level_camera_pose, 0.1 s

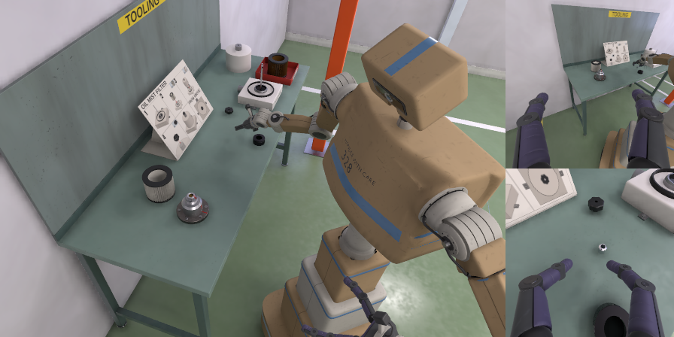R -4 1127 1400, -35 70 63, 87 0 49, 52, tips 0 -35 146, 0 34 146. L 193 772 349, -67 28 69, 70 -6 71, 126, tips 0 75 146, 0 -74 147. Base. Camera 2032, 2 71 70, 100 -3 0
R499782600465570563587500549052t500500500i500500500 L548693337433528569570494571126t500500500i500500500 B500500500

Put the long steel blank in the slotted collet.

R504783606463569562586500551053
